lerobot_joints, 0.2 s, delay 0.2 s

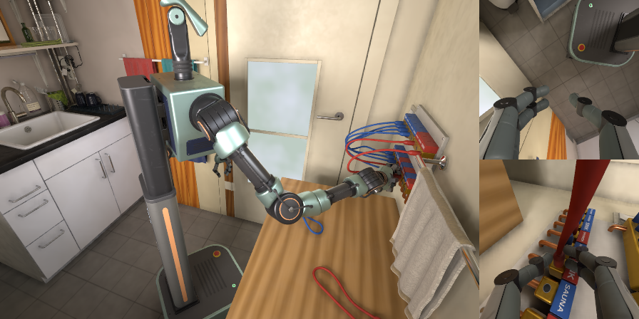R joints 21 30 75 56 -30 -47, 733 -427 967, 94 12 -31, 26 34 90, 16, tips 0 -18 144, 12 14 147, -12 16 146. L joints -25 6 120 6 -95 9, 279 257 729, 0 0 -100, -99 -10 0, 29, tips 0 24 146, 12 -23 147, -12 -23 146. Torso joints 719. Base. Camera -177 -841 1523, 40 77 -51, 88 -47 -2
{"right_j1.pos": 21.5, "right_j2.pos": 30.1, "right_j3.pos": 75.3, "right_j4.pos": 56.1, "right_j5.pos": -30.4, "right_j6.pos": -47.1, "right_grip.pos": 13, "right_thumb_x.pos": 0.0, "right_thumb_y.pos": -18.4, "right_thumb_z.pos": 144.3, "right_index_x.pos": 11.5, "right_index_y.pos": 14.3, "right_index_z.pos": 146.7, "right_middle_x.pos": -11.5, "right_middle_y.pos": 15.9, "right_middle_z.pos": 145.8, "left_j1.pos": -25.3, "left_j2.pos": 6.2, "left_j3.pos": 120.3, "left_j4.pos": 5.7, "left_j5.pos": -94.8, "left_j6.pos": 9.0, "left_grip.pos": 23, "left_thumb_x.pos": 0.0, "left_thumb_y.pos": 23.5, "left_thumb_z.pos": 145.6, "left_index_x.pos": 11.5, "left_index_y.pos": -22.8, "left_index_z.pos": 146.7, "left_middle_x.pos": -11.5, "left_middle_y.pos": -22.9, "left_middle_z.pos": 146.4, "t1.pos": 719.0, "forward.pos": 0.0, "left.pos": 0.0, "turn_left.pos": 0.0}

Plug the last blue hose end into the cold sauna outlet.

{"right_j1.pos": 19.2, "right_j2.pos": 31.8, "right_j3.pos": 78.5, "right_j4.pos": 55.5, "right_j5.pos": -30.5, "right_j6.pos": -44.2, "right_grip.pos": 28, "right_thumb_x.pos": 0.0, "right_thumb_y.pos": -26.7, "right_thumb_z.pos": 145.4, "right_index_x.pos": 11.5, "right_index_y.pos": 26.5, "right_index_z.pos": 146.8, "right_middle_x.pos": -11.5, "right_middle_y.pos": 25.1, "right_middle_z.pos": 146.3, "left_j1.pos": -25.3, "left_j2.pos": 6.2, "left_j3.pos": 120.3, "left_j4.pos": 5.7, "left_j5.pos": -94.8, "left_j6.pos": 8.9, "left_grip.pos": 23, "left_thumb_x.pos": 0.0, "left_thumb_y.pos": 23.5, "left_thumb_z.pos": 145.6, "left_index_x.pos": 11.5, "left_index_y.pos": -23.2, "left_index_z.pos": 146.8, "left_middle_x.pos": -11.5, "left_middle_y.pos": -22.7, "left_middle_z.pos": 146.4, "t1.pos": 719.0, "forward.pos": 0.0, "left.pos": 0.0, "turn_left.pos": 0.0}
